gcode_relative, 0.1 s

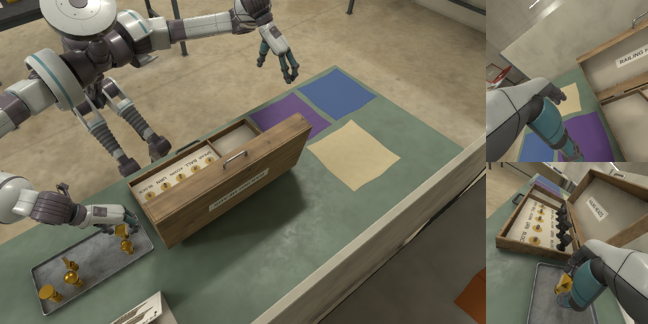R 691 -373 60, 0 0 -100, 59 81 0, 50, tips 21 23 153, 29 93 155, 6 93 154. L 752 369 308, 0 0 -100, -100 0 0, 119, tips 22 14 152, 30 -130 154, 6 -130 154. Base. Camera 1358 -429 1056, -43 43 -79, 74 67 -4

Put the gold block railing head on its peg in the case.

T1 G91 G1 X-0.1 Y0.0 Z-0.4 A0.0 B0.0 C0.0 S49.6
